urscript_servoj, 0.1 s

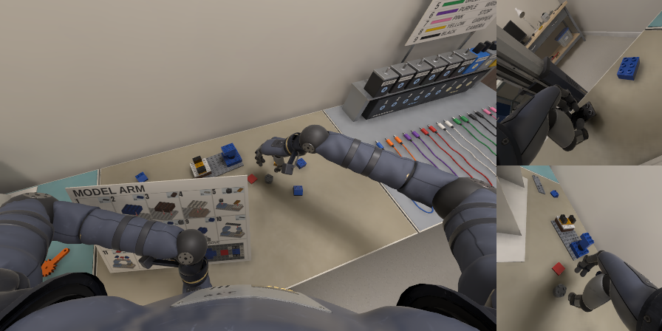R joints 50 37 -74 98 58 -48 0, 507 -59 92, 0 0 -100, 53 85 0, 42, tips 15 19 124, 24 75 125, 6 75 125, -10 40 66, -21 39 60. L joints 42 42 -107 127 69 -73 -87, 104 135 24, 0 0 -100, 100 9 0, 7, tips 18 -31 106, 18 -63 107, 6 -43 65, -10 -41 58, -21 -40 52. Torso joints 833. Base. Head 2 57. Camera 120 2 691, 54 2 -84, 3 -100 0
servoj([0.8796, 0.6420, -1.2881, 1.7103, 1.0167, -0.8463, -0.0086]) # right
rq_move(145) # right
set_thumb([0.015, 0.019, 0.124]) # right
set_index([0.024, 0.075, 0.125]) # right
set_middle([0.006, 0.075, 0.125]) # right
set_ring([-0.010, 0.040, 0.066]) # right
set_little([-0.021, 0.039, 0.060]) # right
servoj([0.7387, 0.7261, -1.8653, 2.2154, 1.2007, -1.2708, -1.5138]) # left
rq_move(236) # left
set_thumb([0.018, -0.031, 0.106]) # left
set_index([0.018, -0.063, 0.107]) # left
set_middle([0.006, -0.043, 0.065]) # left
set_ring([-0.010, -0.041, 0.058]) # left
set_little([-0.021, -0.040, 0.052]) # left
set_torso([0.833])
set_base([0.000, 0.000, 0.0000])
set_head([0.0294, 0.9994])

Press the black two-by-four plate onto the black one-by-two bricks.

servoj([0.8798, 0.6412, -1.2884, 1.7100, 1.0158, -0.8467, -0.0078]) # right
rq_move(143) # right
set_index([0.024, 0.076, 0.125]) # right
set_ring([-0.010, 0.041, 0.066]) # right
servoj([0.8086, 0.8030, -1.8141, 2.3218, 1.2851, -1.3105, -1.4869]) # left
rq_move(255) # left
set_thumb([0.018, -0.034, 0.104]) # left
set_index([0.019, -0.060, 0.106]) # left
set_middle([0.006, -0.044, 0.063]) # left
set_ring([-0.010, -0.041, 0.057]) # left
set_little([-0.021, -0.041, 0.051]) # left
